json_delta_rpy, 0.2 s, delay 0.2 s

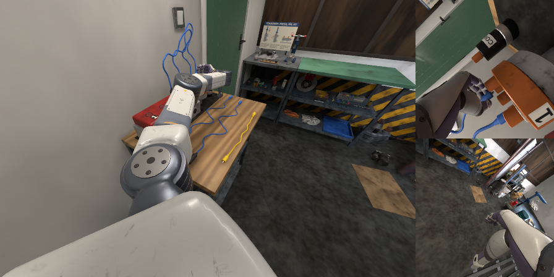R 574 -116 138, 0 0 -100, 100 0 0, 96, tips 15 -12 123, 21 106 124, 4 106 125, -13 107 122, -28 104 102. L 416 906 181, -74 67 -6, -67 -73 10, 11, tips 15 -36 124, 21 -62 126, 4 -61 126, -13 -56 122, -27 -58 110. Base. Head 64 43. Camera 86 74 482, 32 65 -69, 90 -44 0

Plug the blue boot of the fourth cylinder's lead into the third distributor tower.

{"left": {"position": {"x": -0.5, "y": 1.2, "z": -4.3}, "rotation": {"roll": -0.3, "pitch": -0.7, "yaw": 0.0}, "grip": 0.00}}
